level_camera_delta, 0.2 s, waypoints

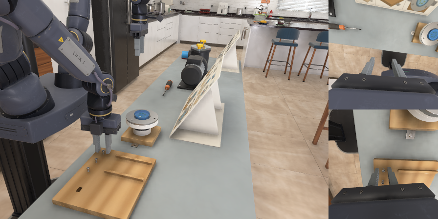R -175 449 629, 0 100 0, 99 0 -14, 24. L -98 224 1047, 0 100 0, -21 0 -98, 50. Base. Camera 486, 2 43 90, 100 -5 0

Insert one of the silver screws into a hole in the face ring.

R500500500500500500477 L500500500 B500500500
